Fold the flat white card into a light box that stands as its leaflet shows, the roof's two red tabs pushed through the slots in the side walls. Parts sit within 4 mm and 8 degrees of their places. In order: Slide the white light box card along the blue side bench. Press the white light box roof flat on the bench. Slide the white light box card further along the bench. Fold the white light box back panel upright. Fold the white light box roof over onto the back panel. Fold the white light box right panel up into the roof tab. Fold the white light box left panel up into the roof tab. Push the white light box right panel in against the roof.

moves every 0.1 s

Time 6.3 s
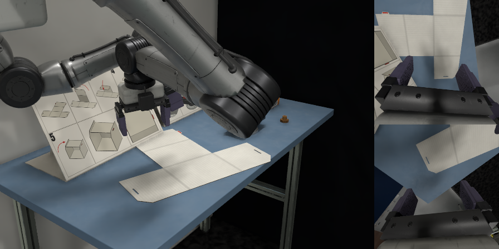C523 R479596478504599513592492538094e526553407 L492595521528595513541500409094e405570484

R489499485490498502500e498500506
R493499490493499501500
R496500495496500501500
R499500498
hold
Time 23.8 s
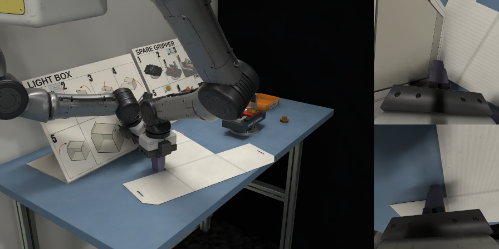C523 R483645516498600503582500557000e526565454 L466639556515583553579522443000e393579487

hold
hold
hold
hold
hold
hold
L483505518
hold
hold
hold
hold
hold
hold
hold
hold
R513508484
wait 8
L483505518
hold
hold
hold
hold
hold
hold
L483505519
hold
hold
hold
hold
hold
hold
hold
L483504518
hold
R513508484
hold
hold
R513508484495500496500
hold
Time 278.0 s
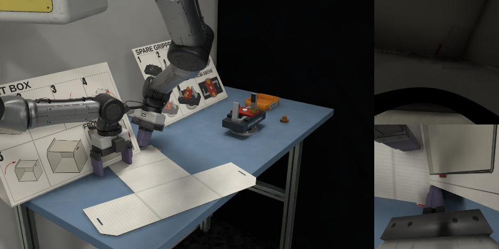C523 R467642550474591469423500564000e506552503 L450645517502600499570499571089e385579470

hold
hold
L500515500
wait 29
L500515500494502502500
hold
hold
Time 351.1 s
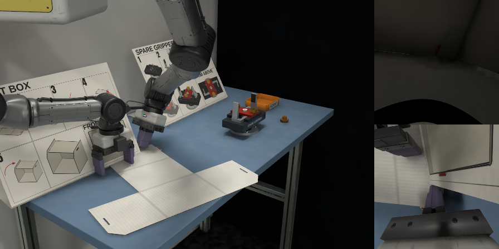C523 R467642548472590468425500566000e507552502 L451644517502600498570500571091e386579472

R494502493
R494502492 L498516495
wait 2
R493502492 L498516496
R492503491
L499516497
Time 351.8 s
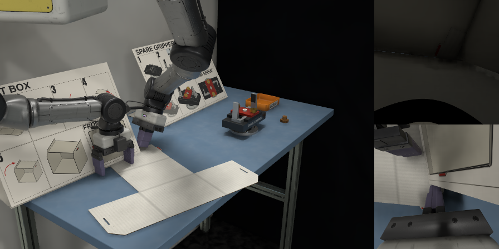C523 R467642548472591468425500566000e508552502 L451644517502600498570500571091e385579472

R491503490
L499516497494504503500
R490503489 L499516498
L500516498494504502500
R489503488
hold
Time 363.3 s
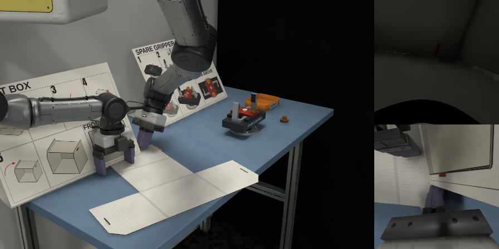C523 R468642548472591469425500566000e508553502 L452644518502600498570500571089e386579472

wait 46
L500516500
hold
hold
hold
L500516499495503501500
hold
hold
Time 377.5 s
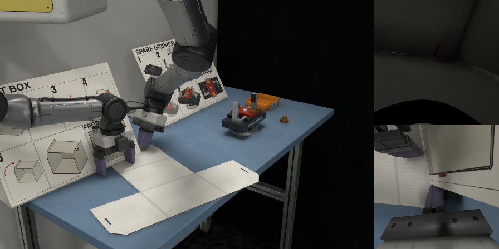C523 R468642548473591469425500566000e509553502 L452645518502600499570499571089e386579472

hold
hold
hold
hold
hold
hold
hold
hold
hold
hold
hold
hold
hold
R487503487
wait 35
L501515500
R487504487
hold
hold
hold
hold
hold
hold
hold
hold
hold
hold
hold
hold
hold
hold
hold
hold
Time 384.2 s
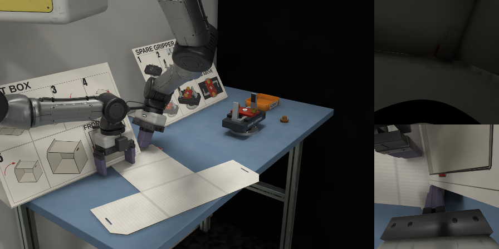C523 R468642548473591469425500566000e509553502 L452645518502600499570500571089e386579472

hold
hold
hold
hold
hold
hold
hold
hold
L501515500494504502500
hold
hold
hold
hold
hold
hold
hold
hold
R487504487
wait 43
R487504487
hold
hold
hold
hold
hold
hold
hold
hold
hold
hold
hold
hold
hold
hold
hold
hold
hold
hold
hold
R487504486
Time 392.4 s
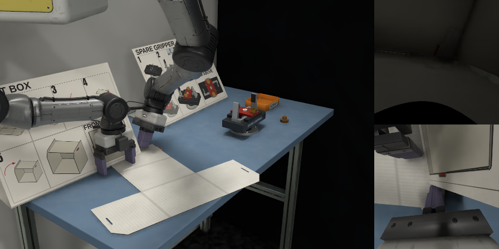C523 R468642548473591469425500566000e509553502 L452644518502600498570500571089e387579472

hold
hold
hold
hold
hold
hold
hold
hold
hold
hold
hold
hold
hold
hold
hold
hold
hold
hold
hold
hold
hold
hold
hold
hold
hold
hold
hold
hold
hold
hold
hold
hold
hold
hold
hold
hold
hold
hold
hold
R486504486 L500516500495503502500
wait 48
R486504486
hold
hold
hold
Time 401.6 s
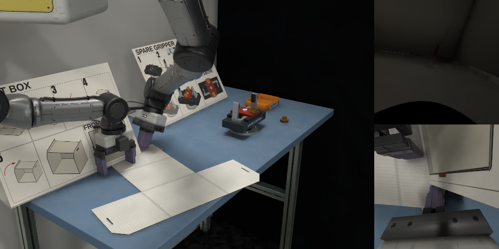C523 R468642548473591469425500566000e509553501 L453644518502600498570500571089e387579472

hold
L501516500
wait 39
R486504485
hold
hold
hold
hold
hold
hold
hold
hold
hold
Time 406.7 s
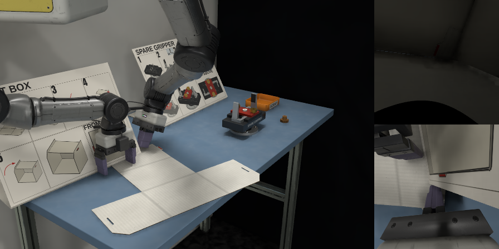C523 R468642548473591469425500566000e510553501 L453644518502600498570500571089e387579472

hold
hold
hold
hold
hold
hold
hold
hold
hold
hold
hold
hold
hold
hold
hold
hold
hold
hold
hold
hold
hold
hold
hold
hold
hold
hold
hold
hold
hold
R485505485
hold
hold
hold
hold
hold
hold
hold
hold
hold
hold
hold
hold
hold
hold
hold
hold
L500515500
hold
L500515500495504502500
hold
hold
hold
hold
hold
hold
hold
hold
hold
hold
hold
hold
hold
hold
hold
hold
R485504485
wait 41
R485504485
hold
hold
hold
hold
hold
hold
hold
hold
hold
hold
hold
hold
hold
hold
hold
hold
hold
hold
hold
hold
hold
hold
hold
hold
hold
hold
hold
hold
hold
hold
hold
R485505485
hold
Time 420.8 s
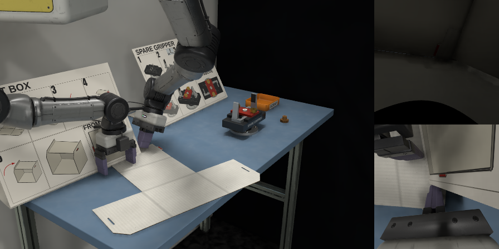C523 R468642547473591469425500566000e510553501 L453644518502600498570500571089e387579472

hold
R485504485
hold
hold
L500516500
hold
hold
L500516500494504501500
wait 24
R485504485
hold
hold
hold
hold
hold
hold
hold
hold
hold
hold
L500516500
hold
hold
hold
hold
hold
hold
hold
hold
hold
hold
hold
hold
R485505485
hold
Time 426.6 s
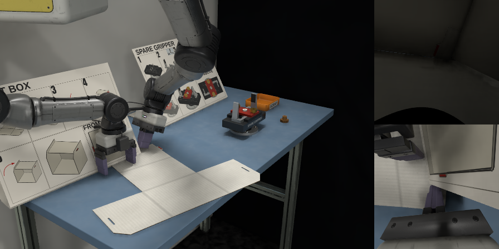C523 R468642547473591469425500566000e510553501 L453644518502600498570500571089e387579472

hold
hold
hold
hold
hold
hold
R484504485
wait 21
R485504484
hold
hold
hold
hold
hold
hold
hold
hold
L500516500
hold
hold
hold
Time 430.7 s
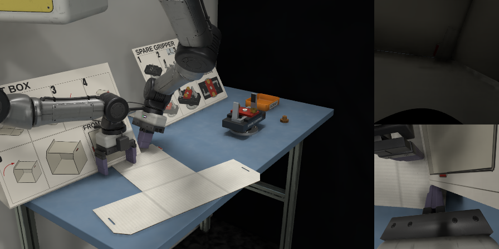C523 R468642547473591470425500566000e511553501 L453644518503600498570500571089e387579472

hold
hold
hold
hold
hold
hold
hold
hold
L500515499
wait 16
L500515500496504502500
hold
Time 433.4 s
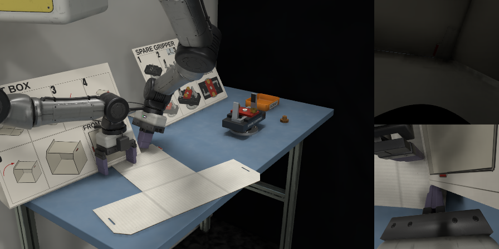C523 R468642547473591469425500566000e511553501 L453644518502600498570500571089e387579472

hold
hold
hold
hold
hold
hold
hold
hold
hold
hold
hold
hold
hold
hold
hold
hold
hold
hold
hold
hold
hold
hold
hold
hold
hold
hold
L500515499
hold
hold
L500516499
hold
L500516499494504502500
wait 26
R484505485
hold
hold
hold
hold
hold
hold
hold
hold
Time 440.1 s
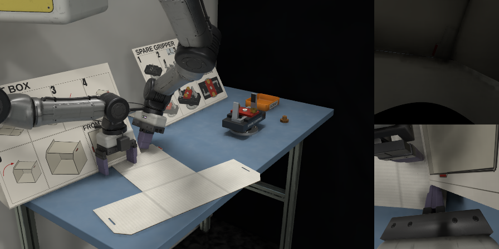C523 R468642546473591469425500566000e510553500 L453645518502600498570500571089e387579473

hold
hold
hold
hold
hold
hold
L499516499
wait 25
R485504485
hold
hold
hold
hold
hold
hold
hold
hold
hold
hold
hold
hold
hold
hold
hold
hold
hold
hold
hold
R485504486
hold
hold
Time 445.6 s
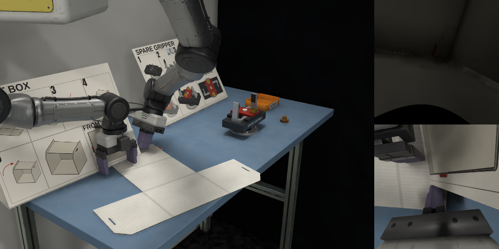C523 R468642546473591469425500566000e511553500 L454644518502600498570500571089e387579473

hold
hold
hold
hold
hold
hold
hold
hold
hold
hold
hold
L500516499
hold
hold
hold
hold
hold
hold
hold
hold
hold
hold
hold
R485504486
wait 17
R485503485
hold
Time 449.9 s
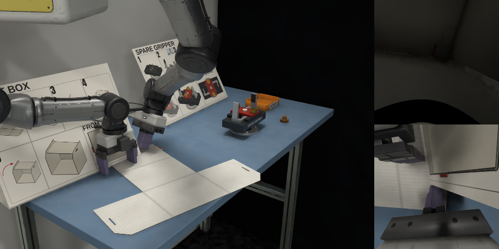C523 R468642546473591469425500566000e511553500 L454645518502600498570499571089e387579473

L499516499494504503500
hold
hold
hold
hold
hold
hold
hold
hold
hold
hold
hold
hold
hold
L499516499
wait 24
R484505485
hold
hold
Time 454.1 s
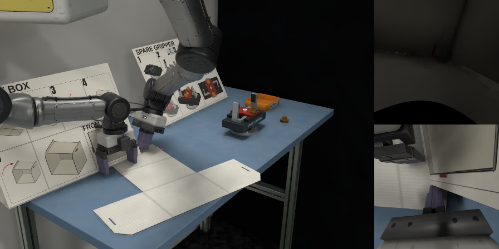C523 R468642546473591469425500566000e511553500 L454644518502600498571500571089e388579473

hold
hold
R484504485
hold
hold
hold
hold
hold
hold
hold
hold
hold
hold
hold
L499516500494503502500
hold
hold
hold
hold
L499516499
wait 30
L500516499
hold
hold
hold
hold
hold
hold
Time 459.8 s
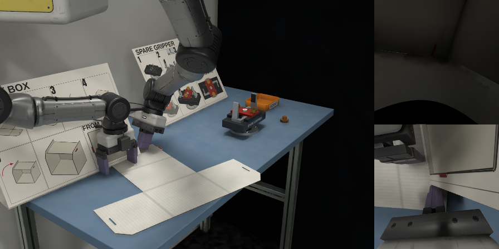C523 R468642546473591469425500566000e511553500 L454644518502600498570500571089e388579473

hold
hold
hold
hold
hold
hold
R485504486
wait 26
R485504485
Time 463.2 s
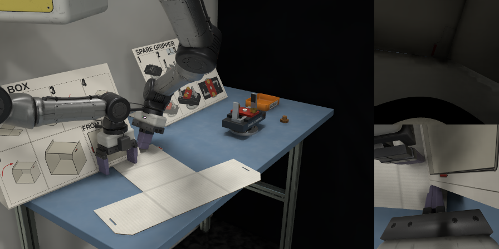C523 R468642546473591469425500566000e511553500 L454644518502600498570501571089e388578473

hold
L499516499495503501500
hold
hold
hold
hold
hold
hold
hold
hold
L500516500
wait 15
L499516499
hold
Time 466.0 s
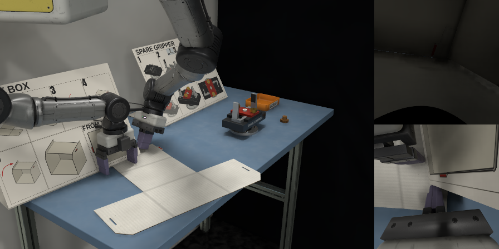C523 R468642546473591469425500566000e511553500 L454644518502600498570500571089e388579473

hold
hold
hold
R484504485
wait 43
R484504485
hold
hold
hold
hold
hold
L499516499494503503500
hold
hold
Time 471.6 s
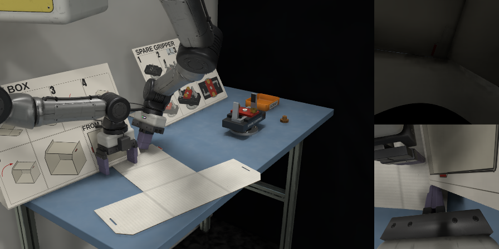C523 R468642545473591469425500566000e511553500 L454644518502600498570500571089e388578473

L499517499495503502500
hold
hold
hold
hold
hold
hold
hold
hold
hold
hold
hold
hold
hold
hold
R484504485
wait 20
R484504485
hold
hold
hold
hold
hold
hold
hold
L499516499
hold
hold
hold
hold
hold
hold
hold
hold
hold
hold
R484504485
hold
hold
hold
hold
hold
hold
hold
hold
hold
hold
hold
hold
R484504484
hold
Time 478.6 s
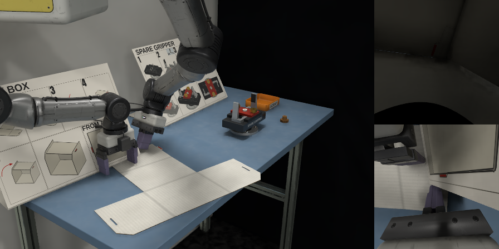C523 R468642545473591469425500566000e512553500 L454644518502600498570500571089e388579473

hold
hold
hold
hold
hold
hold
hold
L500516500
hold
hold
hold
hold
hold
hold
hold
hold
hold
hold
hold
hold
L499516499
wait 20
R484505485
hold
hold
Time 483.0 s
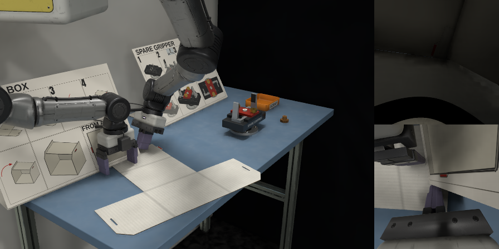C523 R468642545473591469425500566000e511553500 L454644518502600498570500571089e388578473

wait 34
R484504485
hold
hold
hold
hold
hold
hold
hold
hold
hold
hold
hold
hold
hold
hold
hold
hold
hold
hold
hold
hold
hold
hold
hold
hold
hold
R484504485
hold
hold
hold
hold
hold
hold
hold
hold
hold
hold
hold
hold
hold
hold
hold
hold
hold
hold
hold
hold
hold
R484504485 L500516500
hold
hold
hold
hold
L500516500494504501500
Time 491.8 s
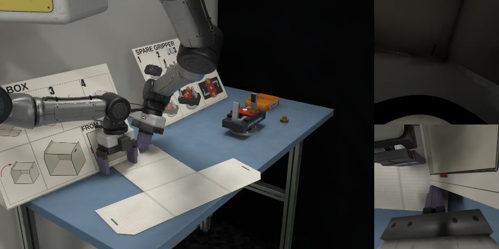C523 R468642545473591469425500566000e512553500 L454644518502600498570500571088e388578473

hold
R498501497500500500500 L498501497500500500500
hold
L499503497497502501494
hold
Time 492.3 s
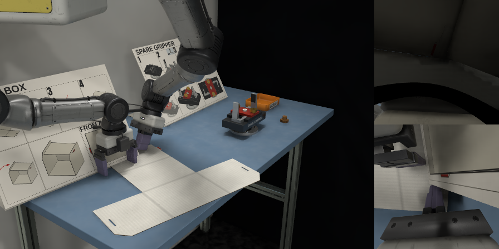C523 R467642544473591470425500566000e512553500 L453644518502600499570499572093e388579472

hold
R501500500499501500530 L500501499499500500510
R505497501500504499500 L500498497
R509495502500508498500 L499494495
R513494502499512496500 L497495493
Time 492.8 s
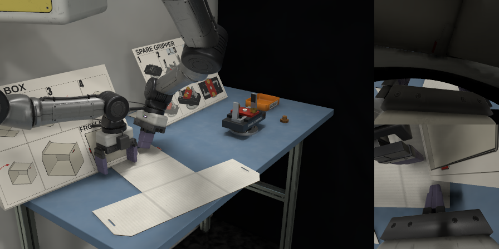C523 R470641545473592471431502573000e515553499 L453643516502600498570500572094e388579471

R511494502499515495500 L493498492499500501500
R509496500500516495500 L491500491
R507498498500517495500 L491500491
R506500497499518495500 L491501490
R505501498499518495500 L491500492
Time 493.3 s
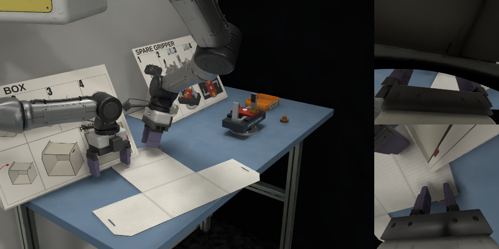C523 R474639544474594479459509591030e522552496 L449642512502600497570501572094e383580467

R504501498500517494500 L493501493
R504501497500517494500 L494501494
R505501497499518495500 L495502496
R504501498499518495500e506498497 L496504497
R503501499499517494500 L498505499
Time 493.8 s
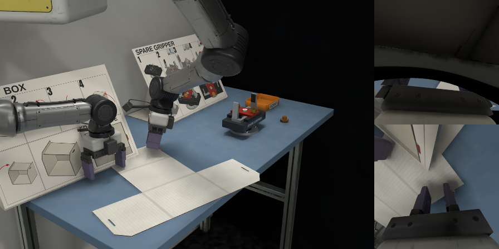C523 R477639543478597486492512599030e526552493 L446643509502600497570501572094e380580464

R501501499500517494500 L499504500
R500502498500518495500 L499503500
R500502499499518495500 L499504499
R499502500499517494500 L499504500
R497503500499517494500 L499505499
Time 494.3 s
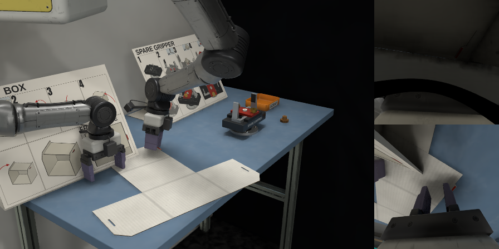C523 R477640543485598491523513596030e526553491 L446644509502600498570500572094e380580464

R497503500500518495500
R497503501500518495500
R497503500499517494500
R496503500499517494500
R496504500500516495500
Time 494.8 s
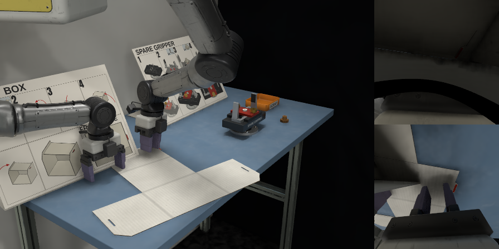C523 R475641543492600494555509583030e523556490 L446644509502600499570499572094e380580464

R497504499500514496500
R497505499500511496500
R497506499500507497500
R496504498
R498501498500501500500
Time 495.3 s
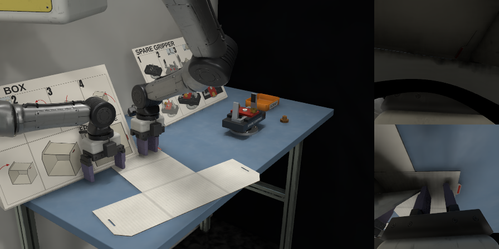C523 R473644542497600495569506572030e519558490 L446644509502600499570499572094e380580464

R498501497
R498501497
R497501497
R496502496
hold
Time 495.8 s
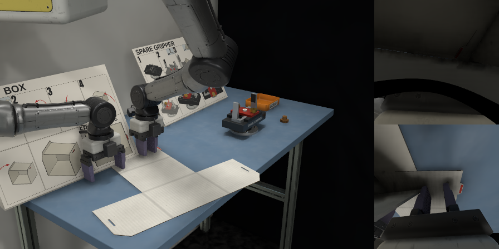C523 R472644542497600495570505572030e519558489 L446644509502600499570499572093e380580464

hold
R497502497 L499505499
R497503497499500500500
L499506499498501502500
R497504496
hold
R497505495 L499507499
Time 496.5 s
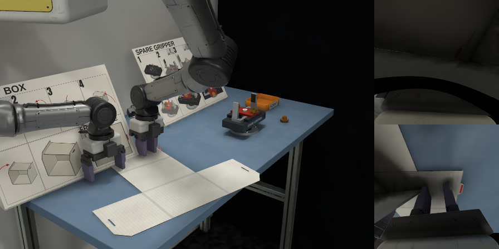C523 R472644542497600495570506572029e519558489 L446644509502600499570500571093e380580464

R496506495498499501500
L499508499
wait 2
R496506494
R496507493 L498509498496500502500
R496508493
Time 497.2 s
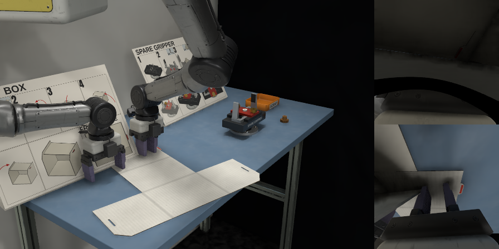C523 R472644542497600495570506572030e519558489 L446645509502600499570499571092e380580463

R495508492 L498510499
R495509492
R495510491497499500500
R494510490 L498511498
R494511490
R494511490497499501500 L498511498495501502500
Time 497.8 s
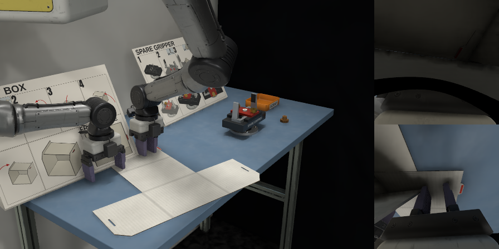C523 R472644542497600495569506572030e519558489 L446645509502600500570499572092e379580463

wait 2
R494511489497499501504 L498512498
R494512489
R493512488
hold
R493513488496499501500 L497513498
R493513487
R493514487 L497513497
L497513497494500503500
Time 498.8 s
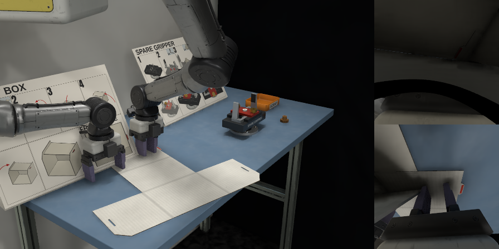C523 R472644542497600495569506572030e519558489 L446645509502600500570499571091e379580463

hold
L497514497
L497514497495501503500
hold
R492514486
hold
R492514486496499501507
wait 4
R492515486
hold
R492515485
L497514497
R492515485495499501500
hold
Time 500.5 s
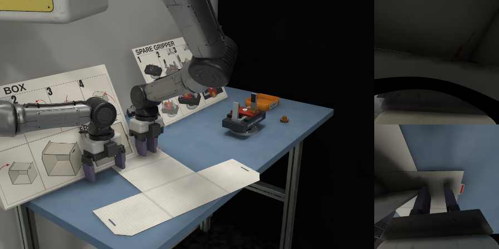C523 R472644542497600495569506572031e519558489 L446645510502600499570499572091e380580463

hold
R491515485495499501511
L498514498
R491515484
hold
L498514498
R490515484
R490515483 L498514499495502502500
hold
L499514499495501502500
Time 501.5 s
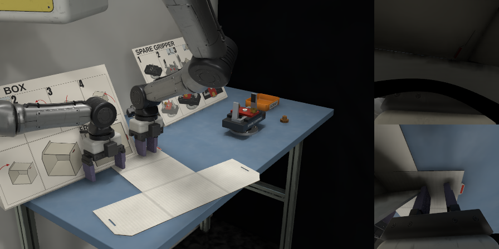C523 R472644542497600495569506572032e519559489 L446645510502600499570499571090e380580463

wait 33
L499513498494502502500
hold
hold
L499514498
hold
hold
hold
hold
hold
hold
hold
hold
hold
hold
hold
R490516482
hold
L499514498
hold
hold
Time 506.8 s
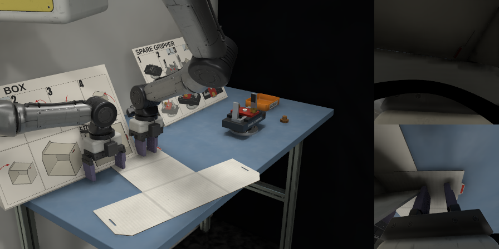C523 R472644542497600495569506572033e519559489 L446644510502600498570500571090e380580464

hold
hold
hold
hold
hold
hold
hold
hold
hold
hold
hold
hold
hold
hold
R491516482
L499514498
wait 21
L499514498
hold
hold
hold
hold
hold
hold
hold
hold
hold
L500514498
Le506500513
Re491504501
hold
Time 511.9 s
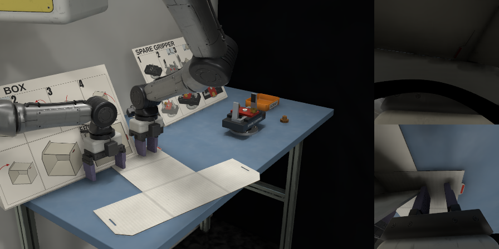C523 R472644542497600495569506572033e519558489 L446644510502600498570500571090e379580465

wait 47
L500515498
hold
hold
hold
hold
hold
hold
hold
hold
hold
hold
hold
hold
hold
hold
hold
hold
hold
hold
hold
hold
hold
hold
hold
hold
hold
hold
R491516482
hold
hold
hold
hold
hold
hold
hold
hold
hold
hold
hold
hold
hold
hold
hold
hold
hold
hold
R491516482494499501511
hold
hold
hold
hold
hold
hold
hold
hold
hold
hold
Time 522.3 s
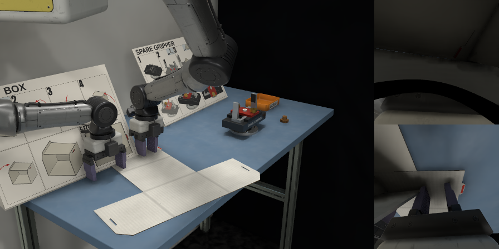C523 R472644542497600495569506572035e519558490 L447645510502600499570500572090e380580465

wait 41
L500514497
hold
hold
hold
hold
hold
hold
hold
hold
hold
hold
hold
L500515497494502501500
hold
hold
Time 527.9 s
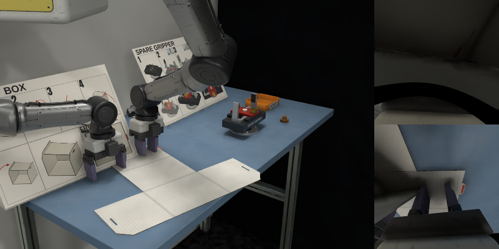C523 R472644542498600495569505572035e519558490 L447644510503600498570499571090e380580465

hold
hold
hold
R490516481495500501500
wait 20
L500514497
hold
hold
hold
hold
hold
hold
hold
hold
hold
R490517481
hold
hold
hold
hold
hold
hold
hold
hold
hold
hold
hold
hold
hold
hold
hold
hold
L500515497
hold
hold
hold
hold
hold
hold
hold
hold
hold
hold
hold
hold
hold
hold
hold
hold
hold
hold
R490517481
hold
hold
hold
L500514497
hold
hold
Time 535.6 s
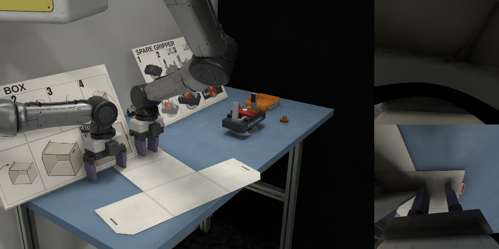C523 R472644542498600495570505572037e519558490 L447644511502600498570500571090e380580465

hold
hold
hold
hold
hold
hold
hold
hold
hold
R490517481494499501500 L500515498
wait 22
R491517481
hold
hold
hold
hold
hold
hold
hold
hold
hold
hold
hold
hold
hold
hold
hold
hold
L500514498
hold
hold
hold
hold
hold
hold
hold
hold
hold
hold
hold
hold
hold
L501515498
hold
hold
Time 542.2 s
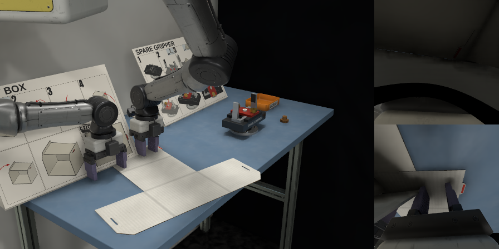C523 R472644542498600495569505572037e519558490 L447644511502600498570500571089e380580465

hold
hold
hold
hold
hold
hold
L501514498495502502500
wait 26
R490517481494499501500
hold
hold
hold
hold
hold
hold
hold
hold
hold
R490517481494499501511
hold
hold
hold
hold
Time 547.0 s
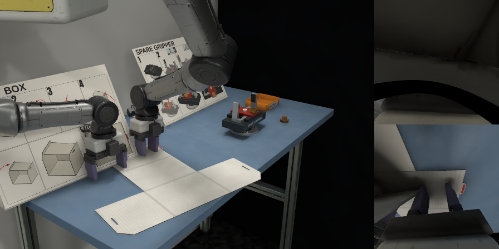C523 R472644542498600495569505572038e519558490 L447644511502600498570500571090e380580465

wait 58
R490516480
hold
hold
hold
hold
hold
hold
hold
hold
hold
hold
hold
hold
hold
hold
hold
hold
hold
hold
hold
hold
hold
hold
hold
L500514498
hold
L500514498495501502500
hold
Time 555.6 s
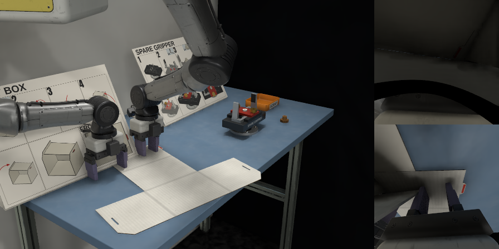C523 R472644543498600495569505572039e519558490 L447644511502600498570500572090e381580466

hold
hold
hold
hold
hold
hold
hold
hold
hold
hold
R490517481
hold
R490517481495499501500
hold
hold
hold
hold
hold
hold
hold
hold
hold
hold
hold
L500515498
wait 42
R491517480
hold
hold
hold
hold
hold
hold
hold
hold
hold
hold
hold
hold
hold
L500514498
hold
